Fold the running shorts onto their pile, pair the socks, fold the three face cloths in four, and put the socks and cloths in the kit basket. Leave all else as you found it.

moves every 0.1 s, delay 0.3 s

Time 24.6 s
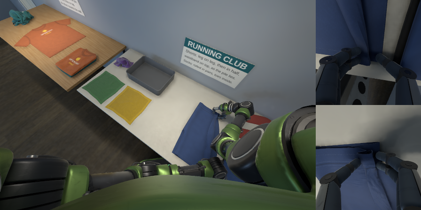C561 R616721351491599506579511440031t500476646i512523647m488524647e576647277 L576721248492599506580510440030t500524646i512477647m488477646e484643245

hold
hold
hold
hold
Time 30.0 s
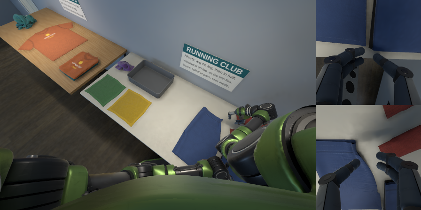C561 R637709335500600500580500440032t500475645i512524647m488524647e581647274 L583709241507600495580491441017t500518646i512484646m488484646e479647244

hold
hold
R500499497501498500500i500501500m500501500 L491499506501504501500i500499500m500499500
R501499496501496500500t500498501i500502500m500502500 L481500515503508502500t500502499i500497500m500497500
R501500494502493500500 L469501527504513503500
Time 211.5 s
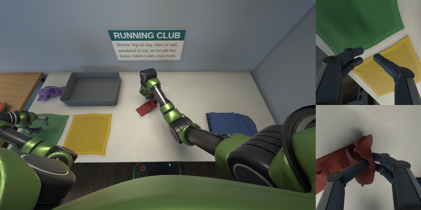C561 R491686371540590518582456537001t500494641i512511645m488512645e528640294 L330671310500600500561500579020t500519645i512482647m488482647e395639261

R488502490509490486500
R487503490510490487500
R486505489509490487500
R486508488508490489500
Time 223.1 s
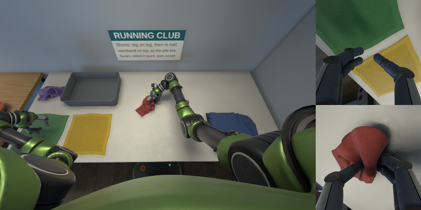C561 R486697365464591482582541541007t500489642i512513644m488513645e541640299 L330671310500600500561500579020t500519645i512482647m488482647e395639261

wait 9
R500498498501499497500
R500495498503499493500
R498492498506498489500
R497489497508497486500
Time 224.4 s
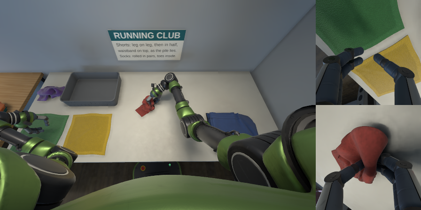C561 R486697365464591482582541541007t500489642i512513644m488513645e541640299 L330671310500600500561500579020t500519645i512482647m488482647e395639261

R496488497509496485500
R496487497509496484500i500479490
R496488497510496484500
R495488496510497484500
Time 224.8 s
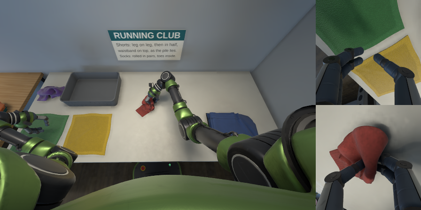C561 R486695364477597487585526546007t500489642i512513645m488513645e539641297 L330671310500600500561500579020t500519645i512482647m488482647e395639261

R495489495510497484500t500523487
R495489495510497484500
R494489494510496484500i500478490
R493490494510496485500
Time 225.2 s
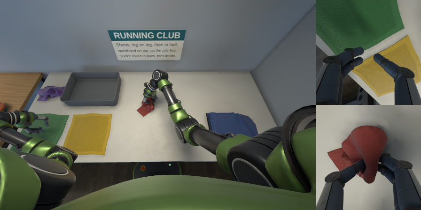C561 R484691363497600499586503552007t500490641i512514645m488514645e535642294 L330671310500600500561500579020t500519645i512482647m488482647e395639261

R493491493510496485500m500478489
R493492493511496485500
R492493492511496485500m500477489
R491495492511497485500
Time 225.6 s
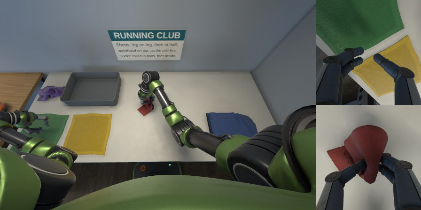C561 R482687362517598511581480555006t500491641i512514646m488514646e530642291 L330671310500600500561500579020t500519645i512482647m488482647e395639261

R491497491511497485500
R490499491512497485500
R489501490512497485500
R488501489512497485500
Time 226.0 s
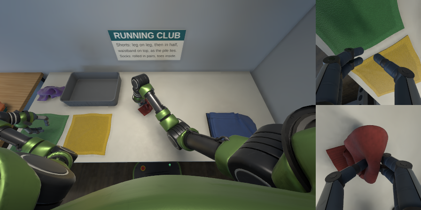C561 R480685360534591525573458554006t500492640i512515646m488514646e525642288 L331671310500600500561500579020t500519645i512482647m488482647e395639261

R487502488512496486500
R487502487512496486500i500476488
R486504486512496486500
R486505486511497487500
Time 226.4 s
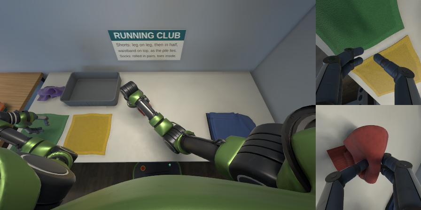C561 R476685357549578539561438549006t500492640i512515646m488515646e521642284 L331671310500600500561500579020t500519645i512482647m488482647e396639261

R486507486510497489500
R488509487509497490500
R490511489507498492500
R492510490505498494500
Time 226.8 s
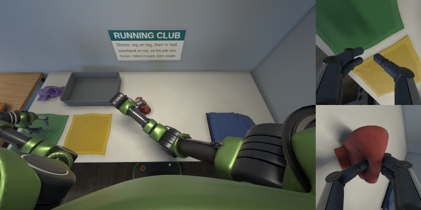C561 R471686353558565550549424542005t500493640i512516646m488515646e516642280 L331671310500600500561500579020t500519645i512482647m488482647e396639261

R494509492504499497500
R496507494503499498500t500519490
hold
hold
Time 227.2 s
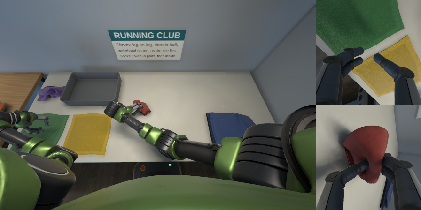C561 R467690349563552557538415536005t500493639i512516647m488515646e512641277 L331671310500600500561500579020t500519645i512482647m488482647e396639261

hold
Ri500475488
hold
hold
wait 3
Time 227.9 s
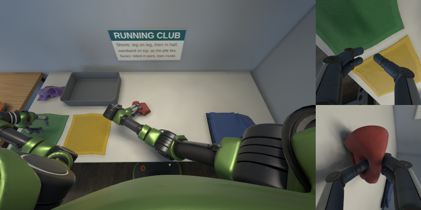C561 R466692348563550559537414534005t500493639i512516647m488515646e511641277 L331671310500600500561500579020t500519645i512482647m488482647e396639261

R502499500i500475488
R503499501t500512495i500482491m500483492
R504499502t500497502i500494497m500495497
R505498502499500500500t500486506i500504500m500504500
R505498502499500501500t500482506i500507500m500508500
R505498502499500501500t500486504
R504498502499500502500t500486502i500508500m500509500
R503498502498500502500t500496500i500504500m500504500
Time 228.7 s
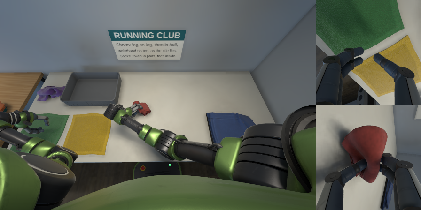C561 R467691349563551558537414534011t500488642i512516646m488516646e511641277 L331671310500600500561500579020t500519645i512482647m488482647e396639261

R503497501497500503500t500496499i500505500m500505500
R502497501497500503500t500497499i500504500m500504500
R502497500497500504500t500494499i500505500m500505500
R501497499496500504500t500496500i500504500m500504500
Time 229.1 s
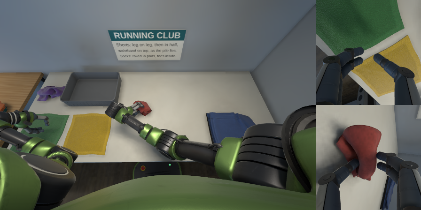C561 R468691350562553558539415536037t500472646i512525647m488525646e512641277 L331671310500600500561500579020t500519645i512482647m488482647e396639261

R501497499495500505500t500495500i500505500m500505500
R499497497494500507500i500505500m500505500
R494497492491500510500t500496500i500505500m500505500
R489496488488500513500t500496500i500504500m500504500
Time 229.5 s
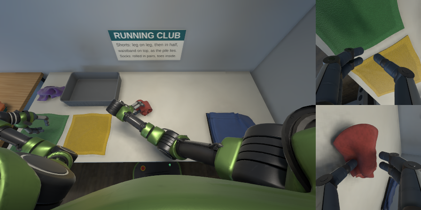C561 R468690350560558555542419539045t500468645i512530647m488530647e514642278 L331671310500600500561500579020t500519645i512482647m488482647e396639261

R490494489486500515500t500496500i500504500m500504500
R494490493486500516500t500496500i500504500m500504500
R499483498486500515500
R502476500487500513500t500498500i500503500m500503500
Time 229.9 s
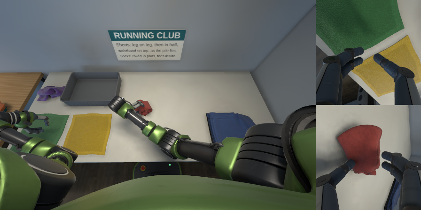C561 R466690348553570549551428548055t500463645i512535647m488535646e515642278 L331671310500600500561500579020t500519645i512482647m488482647e396639261

R503472501489500511500
R503472501492500509500
R504474502494501507500
R503477502495501505500
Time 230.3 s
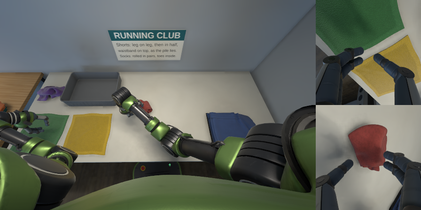C561 R464685346538585535562448558062t500460645i512539647m488539646e518642281 L331671310500600500561500579020t500519645i512482647m488482647e396639261

R503482501496500503500
R503486501498500502500
R502491500499500501500
hold
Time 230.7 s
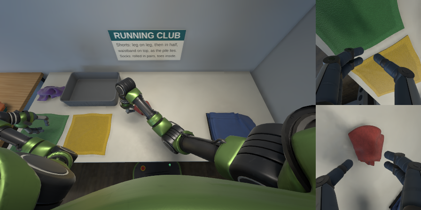C561 R464676347529592527567460562063t500459645i512540647m488540646e519642284 L331671310500600500561500579020t500519645i512482647m488482647e396639261

R501498499
hold
hold
R501498499 L501497499
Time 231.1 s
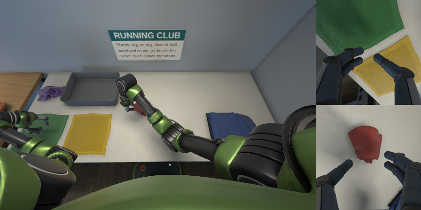C561 R465672347528593525568462563063t500459645i512540647m488540646e519641285 L331671310500600500561500579020t500519645i512482647m488482647e396639261

R501493499e499493501 L501492499e499493501
R501485499e500485501 L501484499e499485501
R501476499e499477501 L501476499e499477501
R501470499e499474502 L501470499e498473501
R501469499e499473502 L501469499e498473501
R501470499e499473502 L501470499e498473501
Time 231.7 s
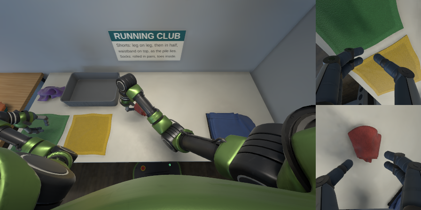C561 R465672347528593525568462563063t500459645i512540647m488540646e519640285 L331671310500600500561500579020t500519645i512482647m488482647e396638261

R501473499e499474501 L502472499e499474501
R501475499e500474501 L501474499e499474501
R502475499e500474501 L501474499e499474501
R502475499e500474501 L501474499e499474501
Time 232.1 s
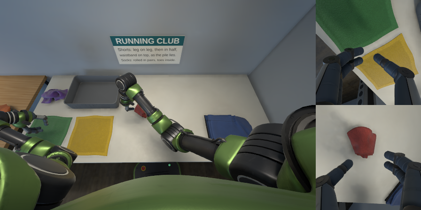C561 R465670347528593525568462563063t500459645i512540647m488540646e518641286 L330669310500600500561500579020t500519645i512482647m488482647e395638261

R502474499e500474501 L501474499e499474501
R501474499e499474501 L502474499e499474501
R501477499e500475500 L502477499e500475500
R501484499e501478500 L502483499e501478500
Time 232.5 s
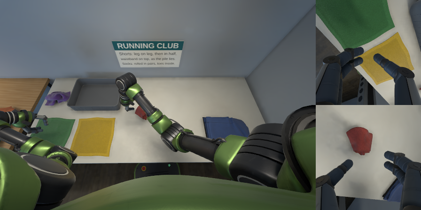C561 R465670347528593525568462563063t500459645i512540647m488540646e518641286 L331669310500600500561500579020t500519645i512482647m488482647e395638261

hold
hold
hold
hold
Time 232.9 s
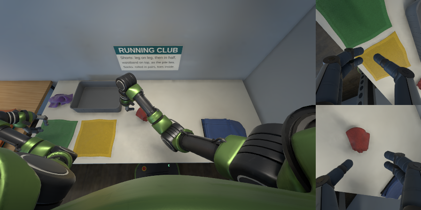C561 R465671347528593525568462563063t500459645i512540647m488540646e519641286 L331670310500600500562500579020t500519645i512482647m488482647e396639261

hold
L501498499
R502499499500500501500 L504499500500501501500i500499500
R506501500501499502500 L513500503501503503500
R511503502501498502500i500499500m500499500 L526503508502507506500t500502500i500498500m500498500
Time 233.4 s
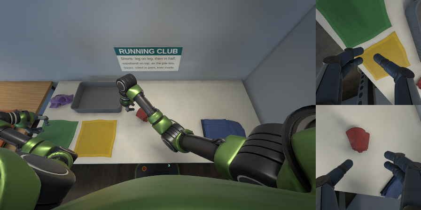C561 R465672347528593525568462563063t500459645i512540647m488540646e519641285 L331671310500600500562500579020t500519645i512482647m488482647e396639261

R517505504501496503500 L540505513503511509500
R520507505501496503500t500501500 L550507517503514510500t500502500i500498500m500498500
R522508505502495504500 L555508518503515510500
R522509505502495503500i500499500m500499500 L556509519503516508500t500502500i500498500m500498500
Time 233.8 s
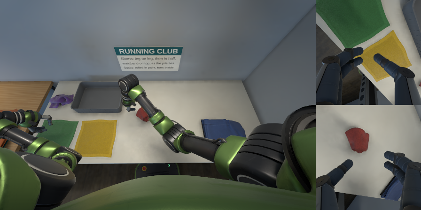C561 R467673348526593526568463564063t500459645i512540647m488540646e521642285 L336672312495600502566502576021t500520645i512481647m488481647e400641260

R522509505502495503500t500505500i500496500m500496500 L555509518503517507500
R522509505502496503500t500501500i500499500m500499500 L554509518502518506500t500502500i500498500m500498500
R522508505502496503500t500507499i500495499m500495499 L554509518502519506500
R522509505501496503500t500500501i500499500m500499500 L555509519502520505500t500502500i500498500m500498500
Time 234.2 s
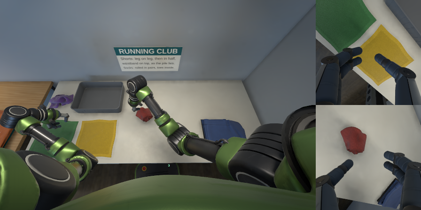C561 R474676350520593529565465567062t500460645i512539647m488539646e526645282 L354675319484598508578508562025t500522645i512479647m488479647e414648258

R522508506501496503500 L555509519502520505500
R522509506501496503500t500498500 L554509519502520504500t500502500i500498500m500498500
R521508505501497503500 L553509518501520504500
R521508505501497503500t500502500i500499500m500499500 L552509517501520503500t500502500i500498500m500498500
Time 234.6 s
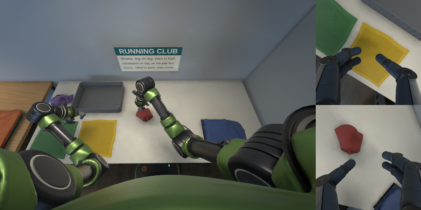C561 R481680352515594532563466570054t500464645i512536646m488536646e531647280 L373679326479597514590513542029t500524645i512477647m488477647e426652254

R520508505501497502500t500505500i500496500m500496500 L552508517501520503500t500501500i500499500
R520508505501497502500t500501500i500499500m500499500 L551508517501521503500t500501500i500498500m500498500
R520508505501497502500i500499500m500499500 L550508517501521503500t500501500i500499500
R520508505501497502500t500499500i500499500m500499500 L550509517501521502500t500502500i500498500m500498500
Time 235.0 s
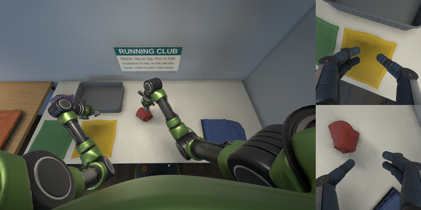C561 R488683355510594533561468572055t500464645i512536647m488536646e535649277 L392682333479596521597517519033t500526645i512475647m488476647e433653251

R520508505501498503500 L549508517501520502500
R520508505501498503500t500501500 L549508517502520502500t500502500i500498500
R520508505501498502500t500505499i500496499m500496499 L549508517502520502500
R520508505501498502500t500501500i500499500m500499500 L549508517501521502500t500502500i500498500m500498500
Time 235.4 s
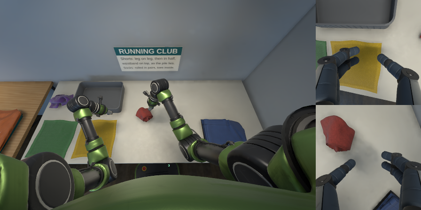C561 R495686357506594535559468574052t500465645i512534647m488534646e539650276 L410685339481595527598521494036t500527645i512474647m488474647e437653250

R520508505501498502500t500506499i500495499m500495499 L549508517501521502500t500501500
R520508505501498503500t500500501i500499500m500500501 L550508518501521502500t500502500
R520508505501498503500 L551509518501521502500t500501500
R520508504501498503500t500499501m500500501 L550508517501520502500t500502500i500498500m500498500
